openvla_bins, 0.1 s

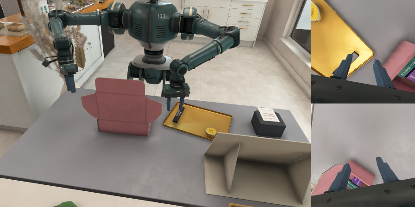R -399 -68 1039, 10 96 27, -57 -17 81, 60. L 91 20 1047, -3 83 56, -99 6 -15, 49. Base. Camera 720, 3 -83 -56

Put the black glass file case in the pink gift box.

128 128 128 128 128 128 138 133 128 137 128 140 136 106 128 128 128
